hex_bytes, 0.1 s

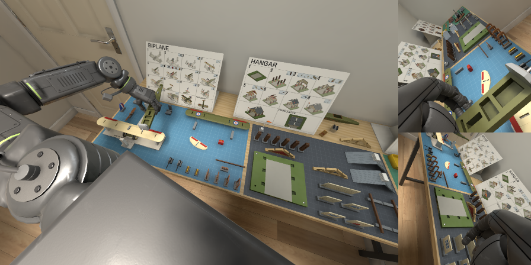R 511 386 -101, 0 100 0, -46 0 89, 28, tips 12 12 105, 13 67 105, 5 37 62, -9 34 55, -18 33 50. L -203 454 413, 1 100 2, -99 1 11, 33, tips 13 -15 105, 20 -60 105, 6 -61 105, -9 -36 47, -18 -35 43. Base. Head 32 56. Camera 1430, 0 83 55, 100 0 0

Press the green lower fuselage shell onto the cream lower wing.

800800800800800800A778008008008008008008008008008008008008008008008439208927FC80085AC43800800800800800800800800800800800800800800800800800800800800
